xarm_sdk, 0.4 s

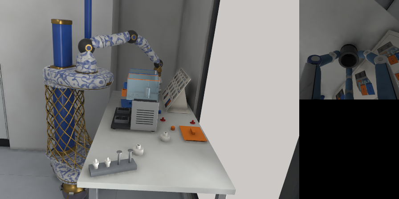R 388 484 769, 1 0 -100, 87 49 0, 48, tips 0 -33 146, 28 16 147, -27 16 147. Base. Camera 1162 -1249 1349, -41 86 -32, 89 45 9
arm.set_servo_cartesian([387.7, 483.6, 769.3, 179.8, 0.3, 119.2])
arm.set_gripper_position(290)
arm.move_thumb(0.0, -33.3, 146.5)
arm.move_index(27.9, 16.1, 146.9)
arm.move_middle(-27.0, 15.5, 146.9)
base.move(0.0, 0.0, 0.0)

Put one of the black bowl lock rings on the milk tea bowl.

arm.set_servo_cartesian([387.7, 483.5, 769.8, 179.7, 0.3, 119.2])
arm.set_gripper_position(176)
arm.move_thumb(0.0, -13.7, 138.3)
arm.move_index(-0.4, 0.0, 132.4)
arm.move_middle(-0.4, 0.8, 132.2)
